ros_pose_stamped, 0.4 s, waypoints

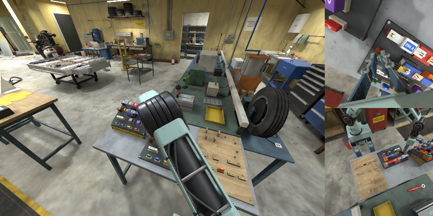R 440 438 86, -1 0 -100, 73 -68 -1, 12. Base. Camera 1 168 691, 75 30 -59, 37 -93 0
pose: {position: {x: 0.4405, y: 0.4383, z: 0.0863}, orientation: {x: -0.917, y: -0.399, z: 0.002, w: 0.002}}
gripper: {position: 0.0120}
base: {forward: 0.0000, left: 0.0000, turn_left: 0.000}

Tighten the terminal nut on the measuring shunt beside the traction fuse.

pose: {position: {x: 0.4435, y: 0.4347, z: 0.0862}, orientation: {x: -1.000, y: -0.021, z: -0.001, w: 0.000}}
gripper: {position: 0.0222}
base: {forward: 0.0000, left: 0.0001, turn_left: 0.000}
